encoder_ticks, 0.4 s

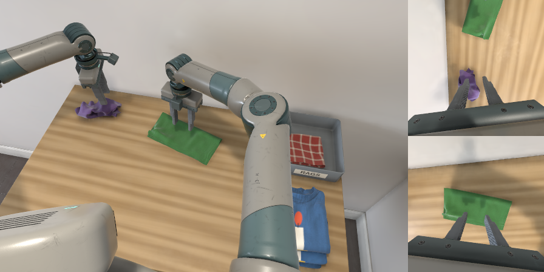R joints 92 -3 -110 59 -77 74 69, 693 77 90, -1 0 -100, -17 -99 0, 52. L joints 89 49 -90 87 86 -85 -37, 688 366 153, 9 1 -100, -96 -25 -9, 40. Torso joints 714. Base. Camera 55 -149 961, 57 13 -81, 26 -97 2
3099,2019,799,2721,1168,2893,2837,52,3056,2609,1022,3038,3022,1082,1622,40,714,0,0,2048

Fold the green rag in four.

3051,2007,778,2691,1143,2854,2860,52,3057,2609,1022,3038,3022,1082,1622,41,714,0,0,2048
